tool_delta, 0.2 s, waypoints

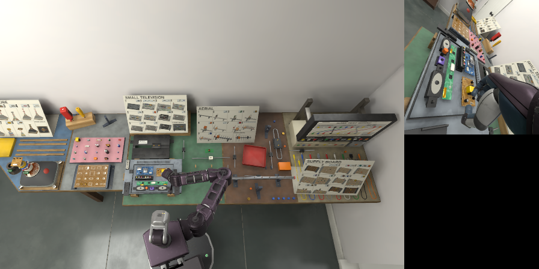R -193 1580 458, 10 98 14, -84 1 54, 11, tips 14 23 91, 14 56 92, 5 37 62, -8 34 55, -18 33 50. Base. Camera 2472, 1 90 43, 100 -1 0

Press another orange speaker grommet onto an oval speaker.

R451463513502492503501t500500500i500500500m500500500r500500499l500500500 B500500500
